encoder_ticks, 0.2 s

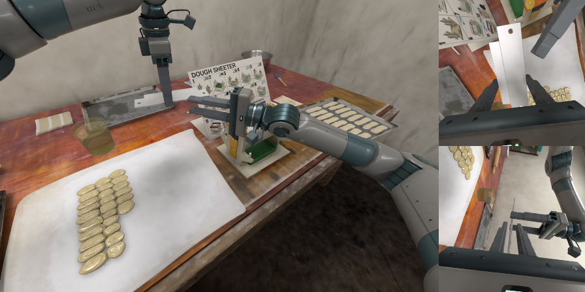R joints 67 37 -65 119 -120 18 108, 604 77 261, 33 94 0, 0 0 100, 24. L joints 113 28 -91 84 -75 103 -14, 650 164 268, 4 6 -100, -94 -33 -6, 73. Torso joints 605. Base. Head 0 42. Camera 140 0 517, 74 0 -67, 0 -100 0
2806,2468,1306,3404,679,2258,3271,24,3331,2365,1012,3006,1195,3219,1894,73,605,0,0,2048,2048,2525

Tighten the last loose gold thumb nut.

2799,2422,1319,3368,652,2278,3274,24,3331,2366,1013,3006,1196,3219,1894,64,605,0,0,2048,2046,2525
